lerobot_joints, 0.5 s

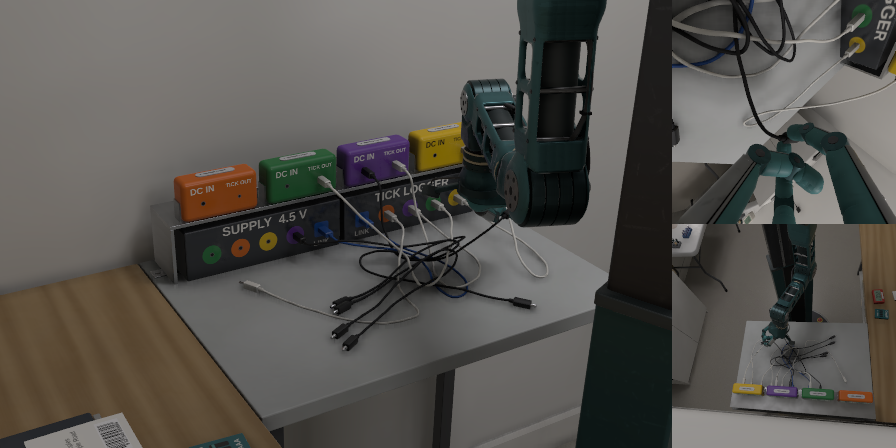R joints 43 -13 117 -1 -103 45, 247 -249 929, 3 -66 -75, 3 -75 66, 21, tips 0 30 107, 11 7 153, -11 7 152. Torso joints 826. Base. Camera -411 1004 1563, 57 -70 -43, -77 -63 0
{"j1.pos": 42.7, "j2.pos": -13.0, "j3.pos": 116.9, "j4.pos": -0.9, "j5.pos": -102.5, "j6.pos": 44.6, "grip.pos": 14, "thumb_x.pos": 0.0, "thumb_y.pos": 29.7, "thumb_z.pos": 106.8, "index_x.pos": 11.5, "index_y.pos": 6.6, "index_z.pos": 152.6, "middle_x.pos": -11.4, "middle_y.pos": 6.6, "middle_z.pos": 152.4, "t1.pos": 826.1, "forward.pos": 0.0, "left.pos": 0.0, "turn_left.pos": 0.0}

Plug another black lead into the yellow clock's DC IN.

{"j1.pos": 53.0, "j2.pos": -9.5, "j3.pos": 117.3, "j4.pos": -0.5, "j5.pos": -105.4, "j6.pos": 1.4, "grip.pos": 4, "thumb_x.pos": 0.0, "thumb_y.pos": 29.6, "thumb_z.pos": 106.0, "index_x.pos": -6.0, "index_y.pos": -3.1, "index_z.pos": 142.8, "middle_x.pos": 5.9, "middle_y.pos": -4.0, "middle_z.pos": 142.0, "t1.pos": 826.2, "forward.pos": 0.0, "left.pos": 0.0, "turn_left.pos": 0.0}
